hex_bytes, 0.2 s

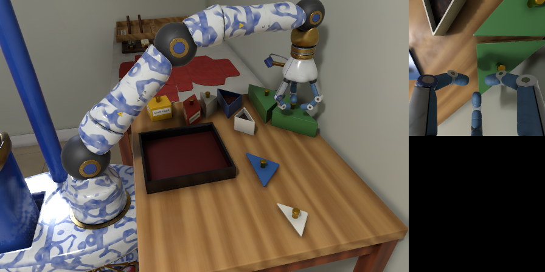R 245 440 784, 1 100 0, 91 -1 41, 32, tips 0 -24 132, 21 12 133, -21 12 133. Base. Camera 1384, -1 56 83, 100 2 0

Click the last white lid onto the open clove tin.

5D466D7F17F98038CFC54800800800800800800800800800800800800
